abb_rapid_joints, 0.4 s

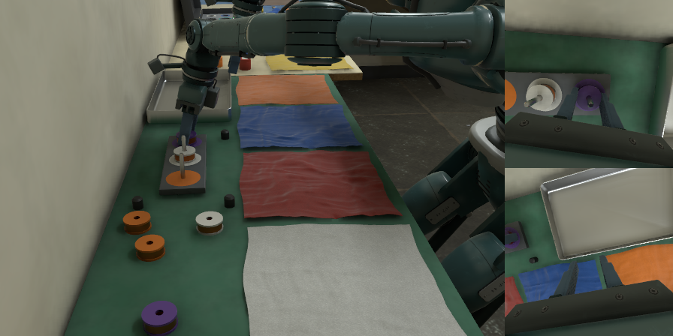R joints 90 62 -84 111 -99 86 -131, 477 -280 113, 25 0 -97, 1 -100 0, 40. L joints 92 -3 -104 58 -93 70 -127, 577 -58 31, 25 -4 -97, -17 -99 0, 39. Torso joints 267. Base. Camera 476 939 449, -3 -89 -45, -100 4 -1
T_ROB_R: MoveAbsJ [89.9,61.9,-83.9,110.9,-98.8,85.7,-131.3], vmax, fine, tool0;
T_ROB_R: g_MoveTo 40.0;
T_ROB_L: MoveAbsJ [91.7,-2.8,-104.1,57.9,-92.8,70.0,-126.9], vmax, fine, tool0;
T_ROB_L: g_MoveTo 38.5;
Set_torso [266.8];
Set_base [0.0,0.0,0.0];

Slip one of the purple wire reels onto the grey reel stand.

T_ROB_L: MoveAbsJ [91.8,-2.8,-104.1,58.1,-92.9,70.1,-126.7], vmax, fine, tool0;
T_ROB_L: g_MoveTo 56.5;
Set_base [-0.2,0.1,0.0];
